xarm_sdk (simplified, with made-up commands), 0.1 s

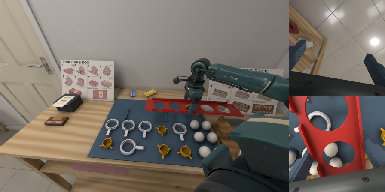R 353 -456 148, 0 1 -100, 82 -58 0, 90. L 314 474 207, 0 0 -100, 0 100 0, 110. Base. Head -31 35. Camera 105 -45 510, 70 -41 -58, -51 -86 0
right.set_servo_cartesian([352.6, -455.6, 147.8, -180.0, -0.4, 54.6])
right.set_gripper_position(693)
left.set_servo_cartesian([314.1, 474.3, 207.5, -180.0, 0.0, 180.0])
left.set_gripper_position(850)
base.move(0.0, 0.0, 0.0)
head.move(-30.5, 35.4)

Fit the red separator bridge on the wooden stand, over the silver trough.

right.set_servo_cartesian([308.0, -497.8, 150.8, -179.8, -0.1, 54.5])
right.set_gripper_position(600)
left.set_servo_cartesian([314.0, 474.4, 207.5, -180.0, 0.0, 180.0])
